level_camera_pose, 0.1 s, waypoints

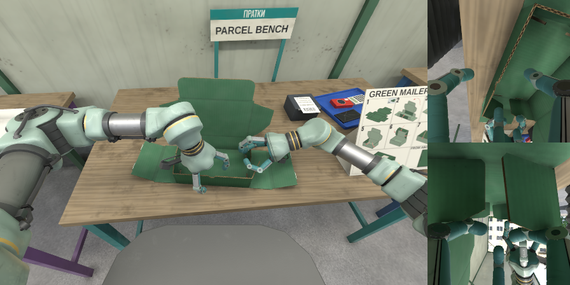R 93 497 387, -90 43 -1, -20 -43 -88, 37, tips 0 -28 131, 14 17 129, -25 14 133. L -19 492 317, 22 97 12, -70 7 71, 89, tips 0 53 147, 45 -26 146, -45 -26 147. Base. Head 0 48. Camera 590, 0 75 67, 100 0 0
R523624347410543499480457412037t500500500i500500500m500500500 L495623329522597512430507571089t500500500i500500500m500500500 B500500500 E500500

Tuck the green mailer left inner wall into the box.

R523627347409541501480456413041t500498501i510497503 L479621332525596510433510574089 E502500
